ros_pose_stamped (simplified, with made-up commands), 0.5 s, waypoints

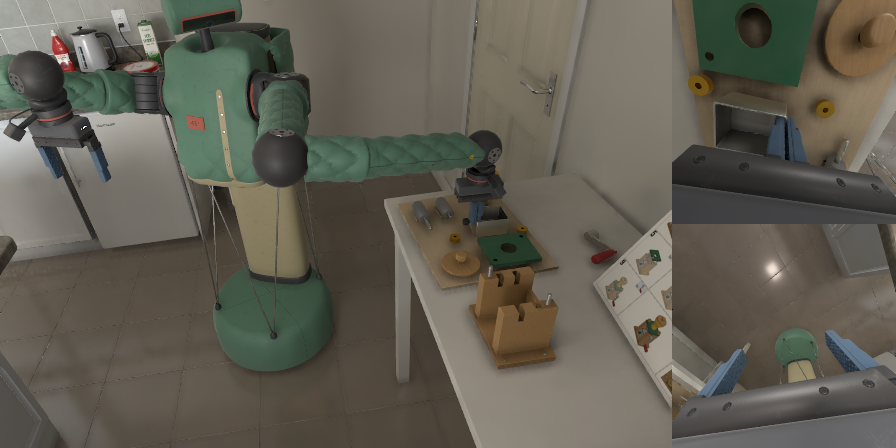R 684 1 361, 0 0 -100, 0 -100 0, 110. L 306 816 59, 0 0 -100, 31 -95 0, 2. Base. Camera 1396 777 824, -77 -25 -58, -25 97 -8
right_pose: {position: {x: 0.6838, y: 0.0008, z: 0.3608}, orientation: {x: 1.000, y: 0.000, z: -0.001, w: 0.001}}
right_gripper: {position: 0.1100}
left_pose: {position: {x: 0.3058, y: 0.8162, z: 0.0594}, orientation: {x: -0.987, y: -0.159, z: 0.000, w: 0.001}}
left_gripper: {position: 0.0021}
base: {forward: 0.0000, left: 0.0000, turn_left: 0.000}

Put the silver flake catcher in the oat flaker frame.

right_pose: {position: {x: 0.6841, y: 0.0012, z: 0.3606}, orientation: {x: 1.000, y: 0.000, z: -0.001, w: 0.001}}
left_pose: {position: {x: 0.3213, y: 0.7938, z: 0.1241}, orientation: {x: -0.988, y: -0.152, z: 0.001, w: -0.001}}
left_gripper: {position: 0.0000}
base: {forward: 0.0002, left: -0.0001, turn_left: 0.000}
